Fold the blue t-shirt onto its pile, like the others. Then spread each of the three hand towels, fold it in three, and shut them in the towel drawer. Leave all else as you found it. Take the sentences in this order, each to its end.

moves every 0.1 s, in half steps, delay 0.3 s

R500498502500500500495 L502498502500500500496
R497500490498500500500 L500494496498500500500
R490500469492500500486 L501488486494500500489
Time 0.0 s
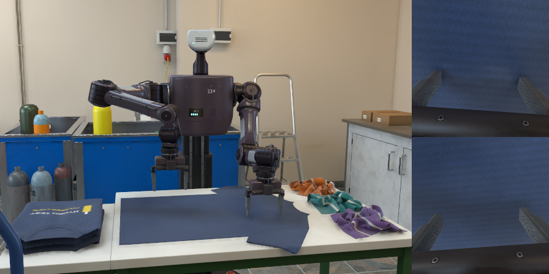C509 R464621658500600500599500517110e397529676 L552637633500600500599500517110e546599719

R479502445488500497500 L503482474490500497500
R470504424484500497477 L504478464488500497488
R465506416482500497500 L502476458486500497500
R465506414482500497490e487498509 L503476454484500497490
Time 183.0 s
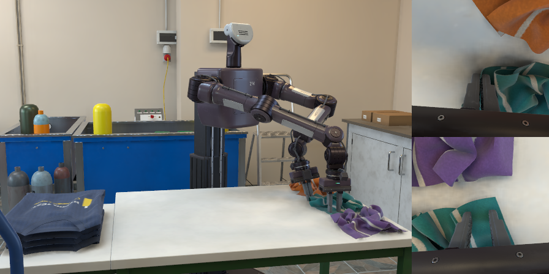C509 R622640649501600495401500484024e556544685 L608639684522593472597481515002e638547756

hold
hold
R490504503500500500494
hold
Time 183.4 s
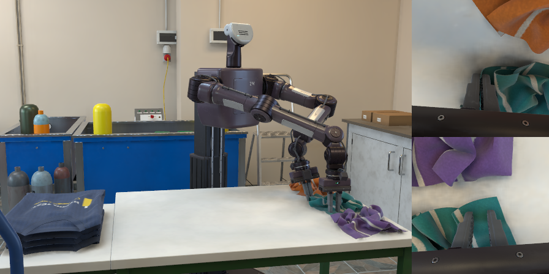C509 R621640649501600495401500484019e556544684 L608639684522593472597481515002e638547756

hold
hold
R489504502499500502496
hold
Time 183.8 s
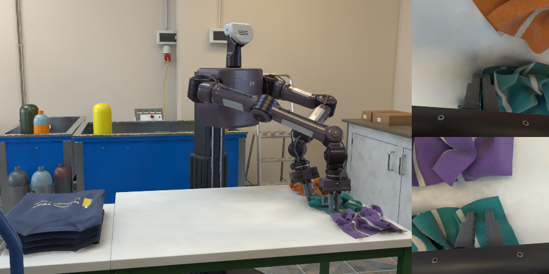C509 R621640649502600495401501484014e556543684 L608639684522593472597481515002e638547756

hold
hold
R489504502502502501497
hold
R490504503500500500503
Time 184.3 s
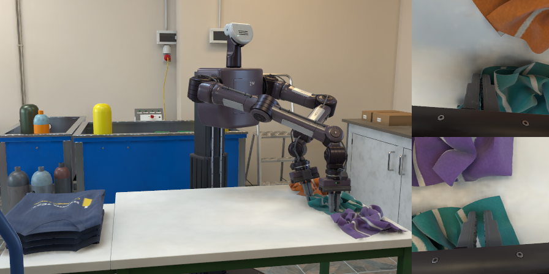C509 R621640649501600494401500484010e556543684 L608639684522593472597481515002e638547756

hold
R490504503499500502495
hold
hold
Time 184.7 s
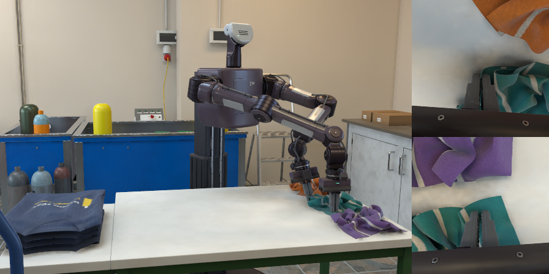C509 R621640649501600495401501484004e556544684 L608639684522593472597481515002e638547756

hold
hold
hold
hold
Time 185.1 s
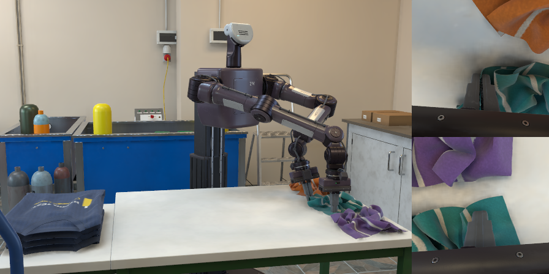C509 R621640649501600495401500485000e556544685 L608639684522593472597481515002e638547756

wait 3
R488494504500500500510
R486484502500500500518
R486478500498496499500
R488476499496490499524
R491482496491482499500
R493492495488476496510
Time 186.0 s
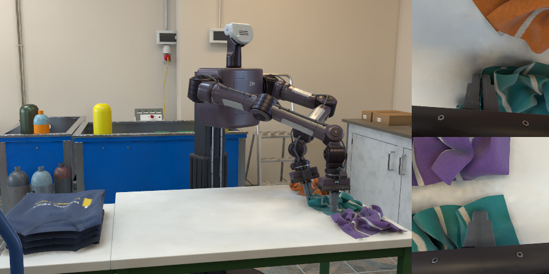C509 R620638649501600494401500484011e554540678 L608639684522593472597481515002e638547756

R495498494486472495500
R497498493486472495503
R499498494489480495500
R499498494494488498500
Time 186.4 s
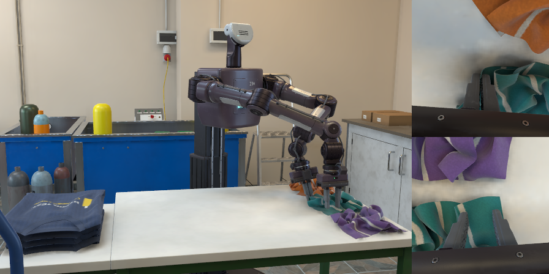C509 R619635648504599487405500469037e549534671 L608639684522593472597481515002e638547756

R497500498497494500500
R499500502498498499500
hold
hold
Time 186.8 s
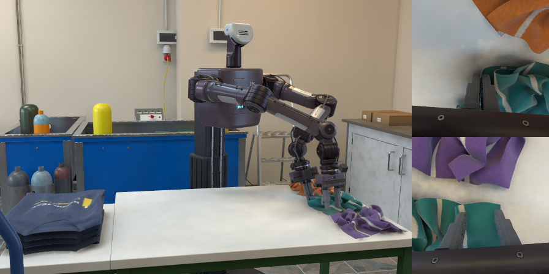C509 R619635646509598482410500457041e548533669 L608639684522593472597481515002e638547756

hold
hold
R497498500
R498498499
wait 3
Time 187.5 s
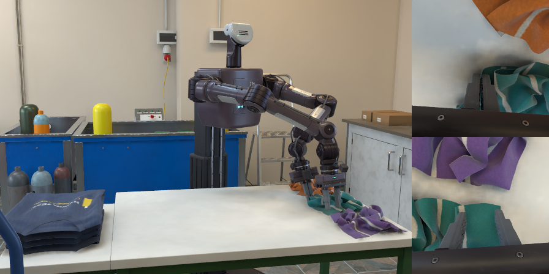C509 R620635646509598481410500456041e547533668 L608639684522593472597481515002e638547756

R499502502
R499506502
R496512502
R496514502
R497514500
